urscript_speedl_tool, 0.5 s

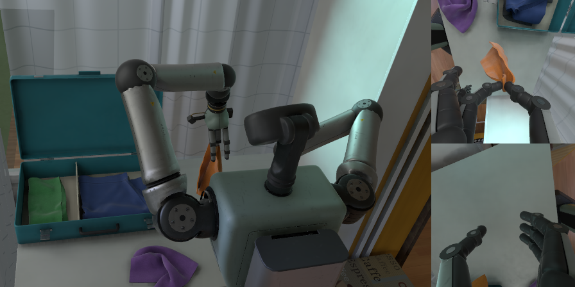R 389 1156 1191, 16 98 15, 10 14 -99, 59, tips 0 -39 145, 23 38 147, 0 38 146, -23 38 147. L 112 899 1238, 7 98 16, -27 -14 95, 1, tips 0 11 143, 23 -78 145, 0 -8 144, -23 -77 145. Base. Camera 1320, 8 59 80, 99 -13 0

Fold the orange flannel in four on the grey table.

speedl(in_tool([0.000, 0.000, 0.000, 0.00, 0.00, 0.00]), a=5) # right
rq_move(133) # right
set_thumb([0.000, 0.000, 0.000]) # right
set_index([0.000, 0.000, 0.000]) # right
set_middle([0.000, 0.000, 0.000]) # right
set_ring([0.000, 0.000, 0.000]) # right
speedl(in_tool([0.004, 0.000, 0.001, 0.00, 0.00, 0.00]), a=5) # left
rq_move(255) # left
set_thumb([0.000, 0.000, 0.000]) # left
set_index([0.000, 0.000, 0.000]) # left
set_middle([0.000, 0.000, 0.000]) # left
set_ring([0.000, 0.000, 0.000]) # left
set_base([0.000, 0.000, 0.000])
